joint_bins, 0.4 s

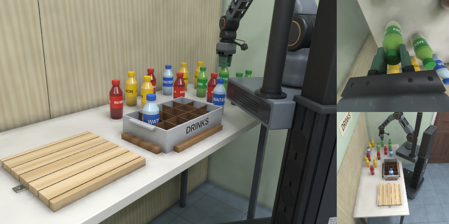R joints -8 34 104 0 41 -29, 514 65 158, 0 0 -100, -61 79 0, 29. Torso joints 572. Base. Camera -778 630 388, 92 -21 -33, -21 -98 4

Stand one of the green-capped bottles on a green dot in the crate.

107 79 152 128 153 149 1 128 128 128 128
